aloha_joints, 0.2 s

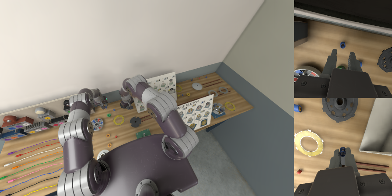R joints -20 53 33 62 0 32 -1, 496 -30 948, 0 0 -100, 35 -94 0, 14. L joints -1 76 13 49 0 34 3, 612 177 920, 13 0 -99, 2 -100 0, 29. Torso joints 890. Base. Camera 13 -24 1755, 54 -20 -82, -34 -94 0
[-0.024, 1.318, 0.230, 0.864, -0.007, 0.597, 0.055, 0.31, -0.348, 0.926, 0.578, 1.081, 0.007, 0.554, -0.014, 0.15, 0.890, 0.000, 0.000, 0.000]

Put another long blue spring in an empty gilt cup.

[-0.024, 1.344, 0.219, 0.836, -0.006, 0.591, 0.036, 0.31, -0.348, 0.925, 0.578, 1.082, 0.007, 0.554, -0.014, 0.06, 0.890, 0.000, 0.000, 0.000]
